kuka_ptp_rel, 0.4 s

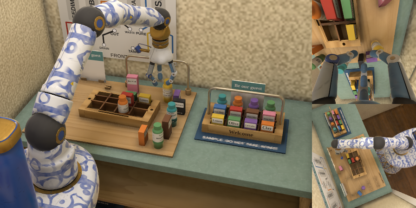R joints 9 45 -18 72 14 66 9, 593 -187 136, 0 1 -100, 79 -61 -1, 36, tips 0 -26 147, 22 13 147, -23 13 147. Torso joints 536. Base. Camera -830 -599 1091, 78 24 -58, 27 -96 -3

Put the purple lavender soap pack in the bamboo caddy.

PTP_REL {A1 -2.96, A2 3.77, A3 -8.23, A4 -4.55, A5 6.75, A6 3.21, A7 28.46}
GRIP(35.5)
